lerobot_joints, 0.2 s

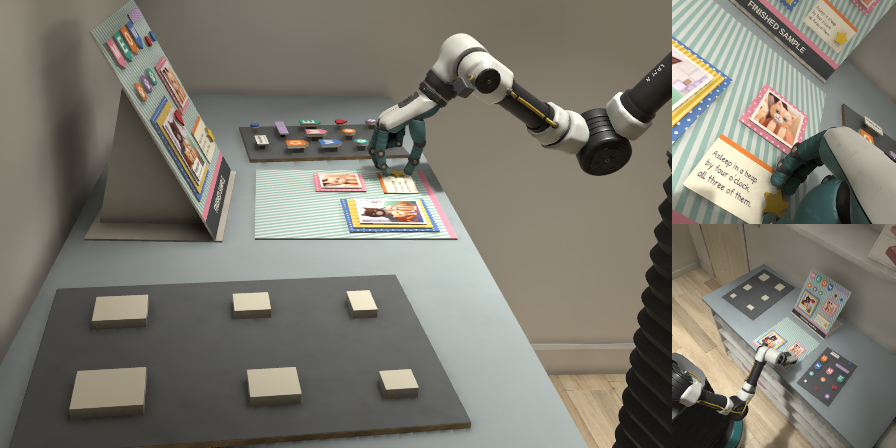R joints 22 27 108 19 -87 17, 527 -370 22, 0 0 -100, 98 -19 0, 24, tips 15 27 125, 24 66 126, 6 66 125, -10 41 63, -21 39 56. Torso joints 273. Base. Camera 1007 960 506, -25 -89 -39, -97 25 4
{"j1.pos": 22.1, "j2.pos": 27.0, "j3.pos": 108.1, "j4.pos": 18.7, "j5.pos": -87.1, "j6.pos": 17.2, "grip.pos": 25, "thumb_x.pos": 14.9, "thumb_y.pos": 27.3, "thumb_z.pos": 124.5, "index_x.pos": 23.5, "index_y.pos": 66.5, "index_z.pos": 125.9, "middle_x.pos": 6.3, "middle_y.pos": 66.0, "middle_z.pos": 125.2, "ring_x.pos": -9.6, "ring_y.pos": 41.1, "ring_z.pos": 62.8, "little_x.pos": -21.4, "little_y.pos": 39.1, "little_z.pos": 55.8, "t1.pos": 273.2, "forward.pos": 0.0, "left.pos": 0.0, "turn_left.pos": 0.0}

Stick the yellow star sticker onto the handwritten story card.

{"j1.pos": 23.9, "j2.pos": 26.9, "j3.pos": 107.0, "j4.pos": 18.9, "j5.pos": -87.8, "j6.pos": 16.6, "grip.pos": 26, "thumb_x.pos": 15.4, "thumb_y.pos": 26.6, "thumb_z.pos": 124.6, "index_x.pos": 23.9, "index_y.pos": 67.1, "index_z.pos": 125.9, "middle_x.pos": 6.3, "middle_y.pos": 67.2, "middle_z.pos": 125.3, "ring_x.pos": -9.6, "ring_y.pos": 40.4, "ring_z.pos": 64.9, "little_x.pos": -20.4, "little_y.pos": 37.9, "little_z.pos": 57.6, "t1.pos": 273.2, "forward.pos": 0.0, "left.pos": 0.0, "turn_left.pos": 0.0}
